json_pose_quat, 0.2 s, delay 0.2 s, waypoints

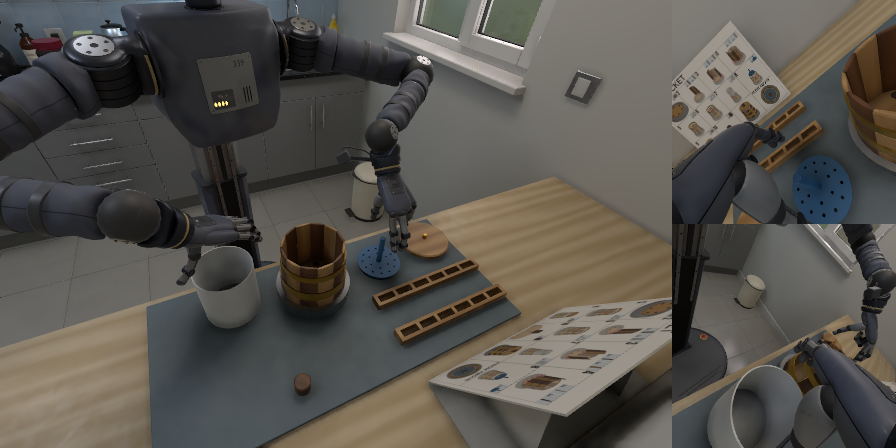R 382 -190 1048, -1 4 -100, -24 97 4, 96, tips 14 -34 108, 21 129 108, 3 122 112, -13 123 109, -31 116 93. L 503 168 1015, 0 0 -100, -96 28 0, 96, tips 16 12 123, 23 -105 124, 6 -106 125, -10 -40 66, -21 -39 59. Base. Camera 843 -290 1530, -56 49 -67, 63 78 5
{"right": {"position": [0.382, -0.190, 1.048], "rotation": [0.003, 0.122, -0.992, -0.019], "gripper": 0.096, "thumb": [0.014, -0.034, 0.108], "index": [0.021, 0.129, 0.108], "middle": [0.003, 0.122, 0.112], "ring": [-0.013, 0.123, 0.109], "little": [-0.031, 0.116, 0.093]}, "left": {"position": [0.503, 0.168, 1.015], "rotation": [0.002, 0.600, -0.800, 0.001], "gripper": 0.096, "thumb": [0.016, 0.012, 0.123], "index": [0.023, -0.105, 0.124], "middle": [0.006, -0.106, 0.125], "ring": [-0.010, -0.040, 0.066], "little": [-0.021, -0.039, 0.059]}, "base": [0.000, 0.000, 0.000]}

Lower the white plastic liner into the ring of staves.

{"right": {"position": [0.382, -0.190, 1.046], "thumb": [0.015, -0.032, 0.110], "index": [0.021, 0.125, 0.111], "middle": [0.004, 0.124, 0.114], "ring": [-0.012, 0.125, 0.110], "little": [-0.029, 0.121, 0.089]}, "left": {"position": [0.503, 0.169, 1.014], "thumb": [0.015, 0.013, 0.124], "index": [0.024, -0.106, 0.124], "middle": [0.006, -0.107, 0.125], "ring": [-0.010, -0.040, 0.065]}, "base": [0.000, 0.000, -0.001]}
